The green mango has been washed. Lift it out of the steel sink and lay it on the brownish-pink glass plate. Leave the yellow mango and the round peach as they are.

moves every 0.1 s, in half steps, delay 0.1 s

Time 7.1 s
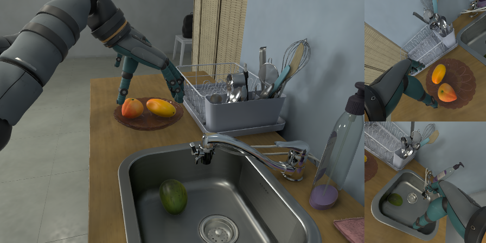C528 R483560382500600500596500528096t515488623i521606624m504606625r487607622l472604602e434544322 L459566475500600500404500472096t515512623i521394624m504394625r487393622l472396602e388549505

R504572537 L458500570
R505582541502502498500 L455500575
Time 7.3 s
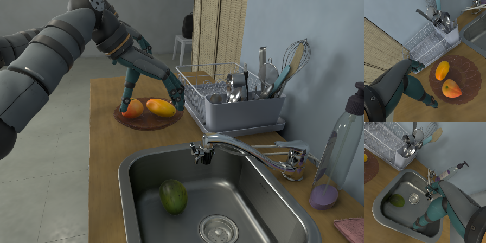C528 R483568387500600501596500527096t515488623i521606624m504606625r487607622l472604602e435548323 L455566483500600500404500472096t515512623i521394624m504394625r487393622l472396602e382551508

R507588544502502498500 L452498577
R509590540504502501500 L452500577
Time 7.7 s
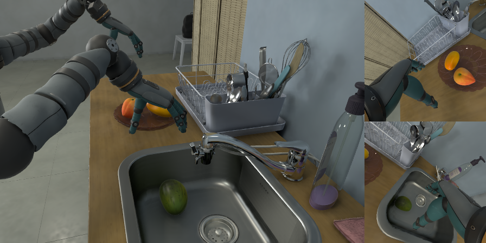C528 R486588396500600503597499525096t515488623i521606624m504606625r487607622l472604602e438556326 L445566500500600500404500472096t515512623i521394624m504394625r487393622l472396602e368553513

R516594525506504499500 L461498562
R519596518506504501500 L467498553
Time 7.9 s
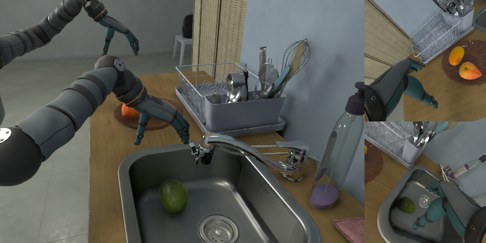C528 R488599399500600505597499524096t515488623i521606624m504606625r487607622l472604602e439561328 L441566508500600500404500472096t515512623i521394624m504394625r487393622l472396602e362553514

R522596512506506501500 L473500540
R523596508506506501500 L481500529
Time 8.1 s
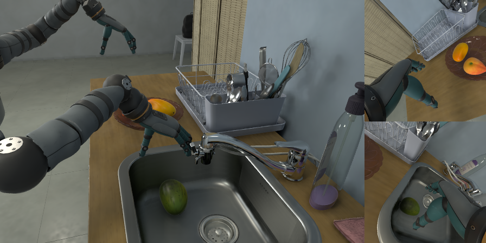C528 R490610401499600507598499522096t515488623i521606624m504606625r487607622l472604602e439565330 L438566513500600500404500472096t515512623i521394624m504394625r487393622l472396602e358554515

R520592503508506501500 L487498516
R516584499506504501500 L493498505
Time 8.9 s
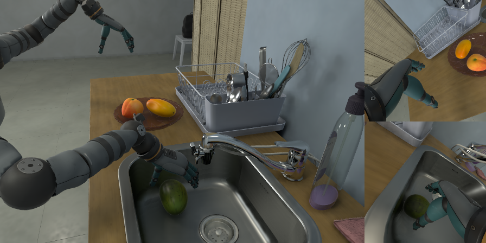C528 R495632402498599512598500518096t515488623i521606624m504606625r487607622l472604602e438575333 L436566515500600500404500472096t515512623i521394624m504394625r487393622l472396602e357554515

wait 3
L499498496
R496498497
hold
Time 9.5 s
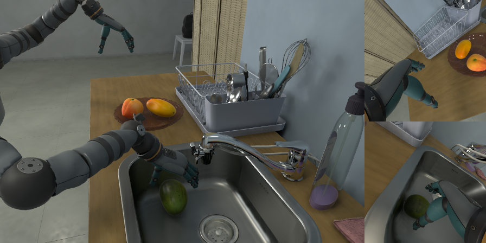C528 R495632402498599512598500518096t515488623i521606624m504606625r487607622l472604602e438575333 L436566515500600500404500472096t515512623i521394624m504394625r487393622l472396602e357554515

L496498497
hold
R500502498
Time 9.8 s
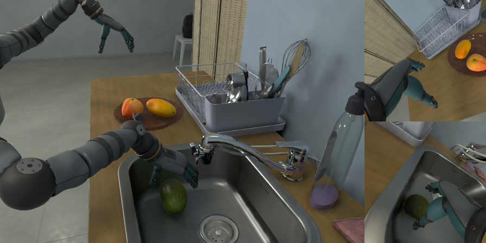C528 R495632402498599512598500518096t515488623i521606624m504606625r487607622l472604602e438575333 L436566515500600500404500472096t515512623i521394624m504394625r487393622l472396602e357554515

R501516496502500500500
R501532496
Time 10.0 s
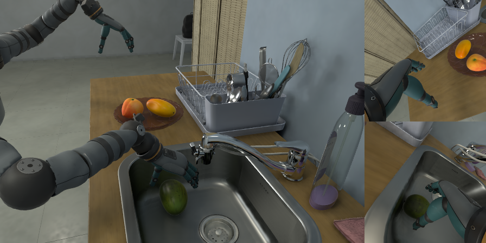C528 R495634402498599512598500518096t515488623i521606624m504606625r487607622l472604602e438576333 L436566515500600500404500472096t515512623i521394624m504394625r487393622l472396602e357554515

R501544496502502500500
R501550496504502501500
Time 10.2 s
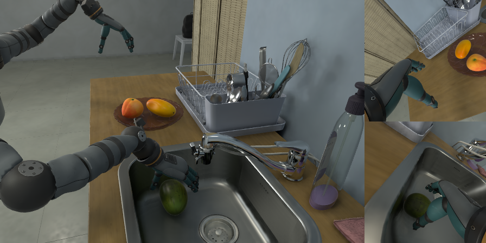C528 R495638402497599513599500517096t515488623i521606624m504606625r487607622l472604602e437578333 L436566515500600500404500472096t515512623i521394624m504394625r487393622l472396602e357554515

R501546496
R500538498
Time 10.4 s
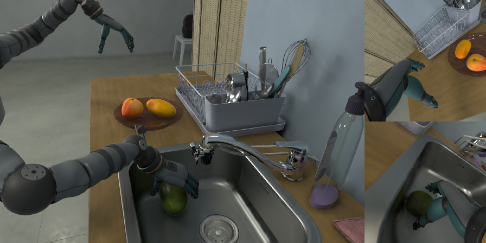C528 R496644401497599514599501517096t515488623i521606624m504606625r487607622l472604602e437580334 L436566515500600500404500472096t515512623i521394624m504394625r487393622l472396602e357554515

R498530500
R498522500
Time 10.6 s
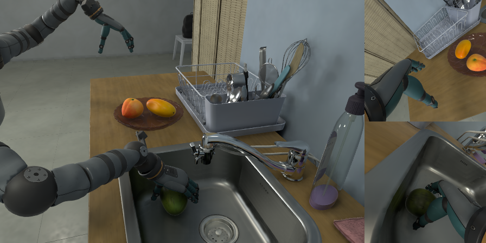C528 R496647402497599514599501517096t515488623i521606624m504606625r487607622l472604602e437582335 L436566515500600500404500472096t515512623i521394624m504394625r487393622l472396602e357554515

hold
R498502498
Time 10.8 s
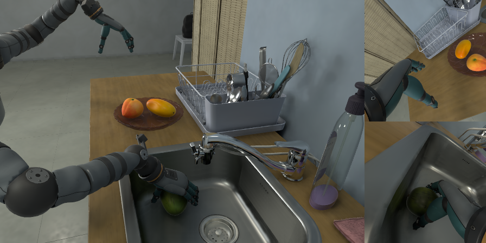C528 R496649402497599514599500517096t515488623i521606624m504606625r487607622l472604602e436583336 L436566515500600500404500472096t515512623i521394624m504394625r487393622l472396602e357554515

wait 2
Rt500503501i500497501m500497500r500497500l500498501
Rt500505501i500495501m500495500r500495500l500497502
Rm500495500r500495500
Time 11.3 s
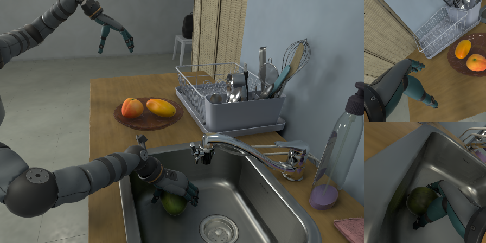C528 R496649402497599514599500517096t515490624i521603625m504604625r488604622l472603603e436583336 L436566515500600500404500472096t515512623i521394624m504394625r487393622l472396602e357554515

Rt500504500i500494500m500495500r500495500
Rt500506500i500495500m500495500r500495500l500497502
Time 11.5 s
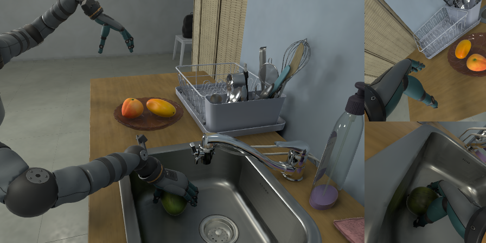C528 R496649401497599514599500517092t515493624i521599625m504601625r488601622l472601604e436583336 L436566515500600500404500472096t515512623i521394624m504394625r487393622l472396602e357554515

Rt500506500i500495500m500495500r500495500l500496502
Rt500506500i500495500m500495500r500495500
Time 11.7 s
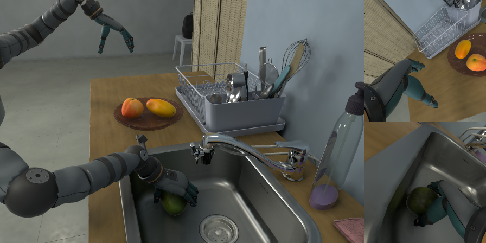C528 R496649401497599514599500517084t515498624i521596625m504597625r488597622l472599605e436583336 L436566515500600500404500472096t515512623i521394624m504394625r487393622l472396602e357554515

Rt500506500i500495500m500495500r500495500
Rt500506500i500495500m500495500r500495500l500498501
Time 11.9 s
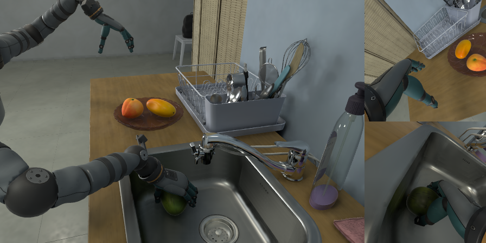C528 R496649401497599514599500517078t515500624i521593625m504594625r488594622l472598606e436583336 L436566515500600500404500472096t515512623i521394624m504394625r487393622l472396602e357554515

Rt500501500i500499500m500495500r500495500
Rm500495500r500495500l501498501
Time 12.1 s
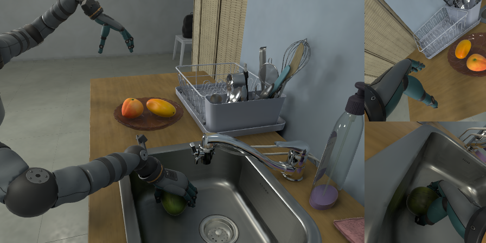C528 R496649401497599514599500517075t515502624i521592625m504591625r488591622l472597606e436583336 L436566515500600500404500472096t515512623i521394624m504394625r487393622l472396602e357554515

Rm500495500r500495500l501496501
Rt500503500i500499500m499500500r500496500l501495502
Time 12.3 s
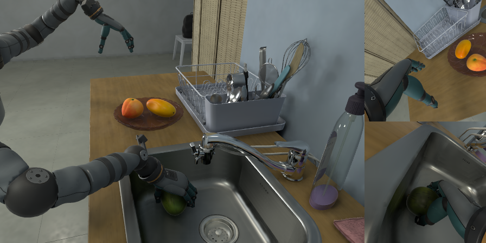C528 R496649401497599514599500517075t515501624i521592625m504590625r488588622l472595607e436583336 L436566515500600500404500472096t515512623i521394624m504394625r487393622l472396602e357554515

Rt500515501i500493501m500498500l500493502
Rt501526499i500487500m500495499r500497500
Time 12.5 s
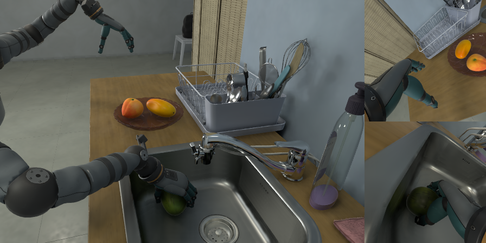C528 R496649401497599514599500517073t515503624i521591625m504590625r488587622l473591608e436583336 L436566515500600500404500472096t515512623i521394624m504394625r487393622l472396602e357554515

Rt501532497i500484500m501492499r500496500
R498496498m500491499
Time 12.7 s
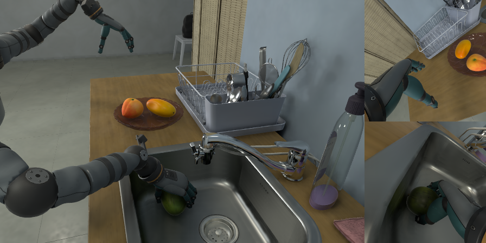C528 R495649401497599514599500517070t515505624i521590625m504589625r487587622l473588609e436583336 L436566515500600500404500472096t515512623i521394624m504394625r487393622l472396602e357554515

R498480498t501530497i499484500m500490500r500495500l500498500
R497462495m500490499
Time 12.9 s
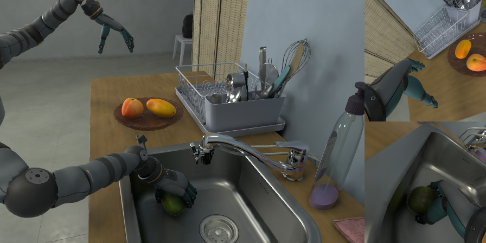C528 R495648401497599514599501517069t516506624i521590625m504589625r487587622l473587609e436582335 L436566515500600500404500472096t515512623i521394624m504394625r487393622l472396602e357554515

R496442489l500499500
R491426482500502498500
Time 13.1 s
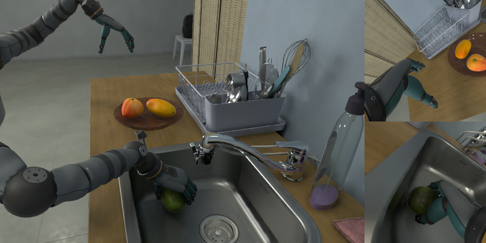C528 R495642400497599514599500517069t516505624i521590625m504589625r487587622l473586609e436580333 L436566515500600500404500472096t515512623i521394624m504394625r487393622l472396602e357554515

R488412478
R483406479
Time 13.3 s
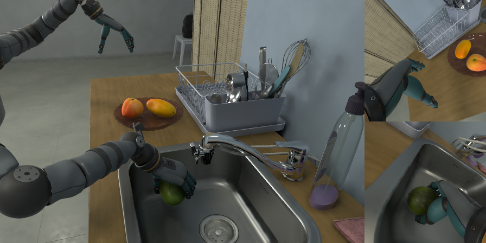C528 R494633398498599514599499516069t516505624i521590625m504589625r487587622l472586609e436576329 L436566515500600500404500472096t515512623i521394624m504394625r487393622l472396602e357554515

R478404488500500500500
R475402504498500498500
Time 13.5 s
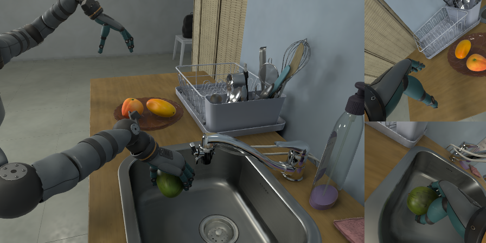C528 R492623397499599514599499515069t516505624i520590625m504589625r487587622l472586609e436571325 L436566515500600500404500472096t515512623i521394624m504394625r487393622l472396602e357554515

R474406522
R473412538498502500500
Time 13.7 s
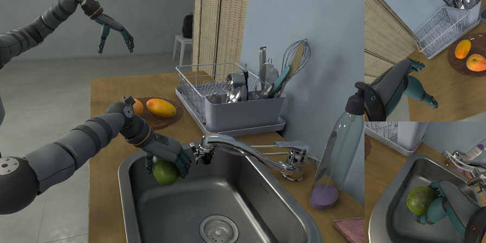C528 R489612399500599514599498515069t516505624i520590625m504589625r487587622l472586609e437568326 L436566515500600500404500472096t515512623i521394624m504394625r487393622l472396602e357554515

R472424556496502499500t500530496i500484500m501491499r501495500
R474434571496500499500
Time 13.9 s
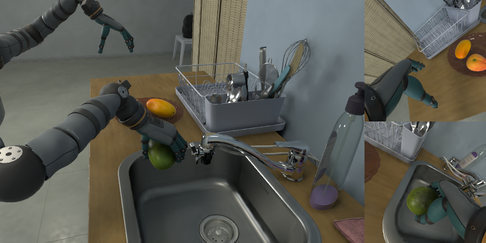C528 R486604404500599512599498514069t516505624i521590625m504589625r487587622l472586609e440564331 L436566515500600500404500472096t515512623i521394624m504394625r487393622l472396602e357554515

R474444581496500499500
R475454585496502499500
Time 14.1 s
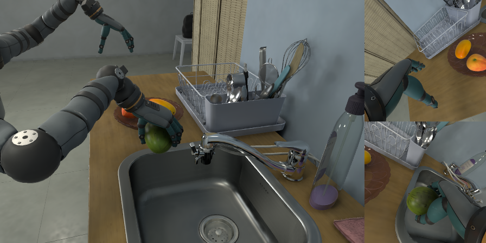C528 R484598413501599511599498514069t516506624i521590625m504589625r488587622l472586609e443562339 L436566515500600500404500472096t515512623i521394624m504394625r487393622l472396602e357554515

R475462587496502499500
R475470587496502499500
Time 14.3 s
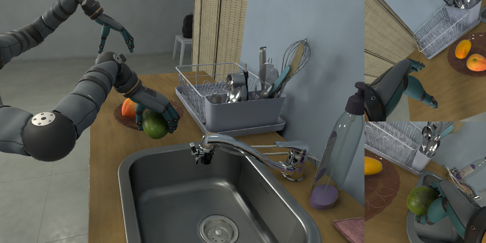C528 R481594423501600509599498513069t516506624i521590625m504589625r488587622l472586609e446559349 L436566515500600500404500472096t515512623i521394624m504394625r487393622l472396602e357554515

R475476589496500499500
R476484591494500499500
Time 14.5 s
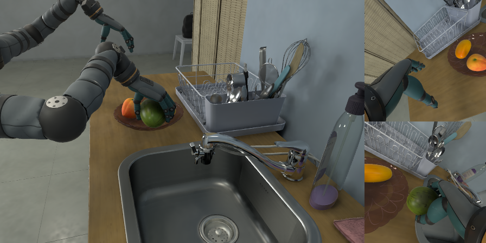C528 R478592434501600507599498513069t516506624i521590625m504589625r488587622l472586609e446557360 L436566515500600500404500472096t515512623i521394624m504394625r487393622l472396602e357554515

R477498589
R478512581498502498500
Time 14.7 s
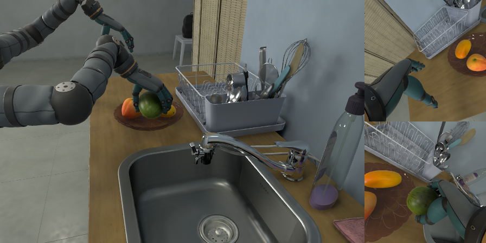C528 R476592444501600505599499513069t516506624i521590625m504589625r488587622l472586609e445555371 L436566515500600500404500472096t515512623i521394624m504394625r487393622l472396602e357554515

R481522564498502498500 L499498496
R484530546t499530497
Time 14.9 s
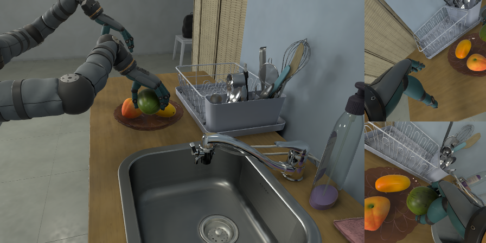C528 R474594452501600504599498512069t516506624i521590625m504589625r488587622l472586609e443555379 L436566515500600500404500472096t515512623i521394624m504394625r487393622l472396602e357554515

R489530527500500500500
R496524513
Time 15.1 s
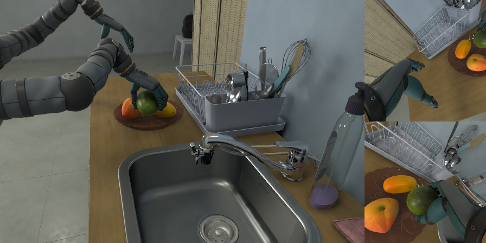C528 R473598456501600503599498512069t515505624i521590625m504589625r488587622l472586609e442557383 L436566515500600500404500472096t515512623i521394624m504394625r487393622l472396602e357553515

R497512504
hold
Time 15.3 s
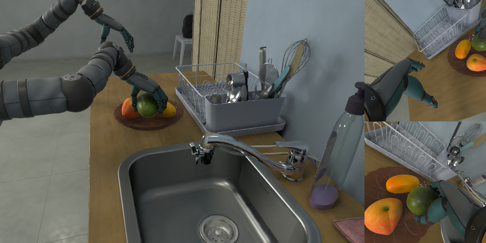C528 R473600456501600503599498512069t515505624i521590625m504589625r488587622l472586609e441558383 L436566515500600500404500472096t515512623i521394624m504394625r487393622l472396602e357553515

hold
hold
R499498496
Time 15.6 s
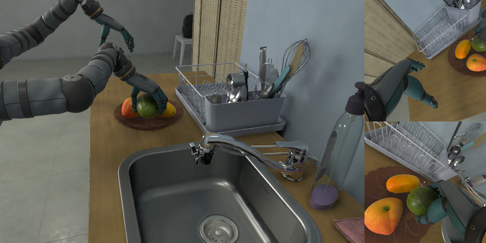C528 R473600456501600503599498512069t515505624i521589625m504589625r488587622l472586609e441558383 L436566515500600500404500472096t515512623i521394624m504394625r487393622l472396602e357553515

R501508492498500498500
R502520488
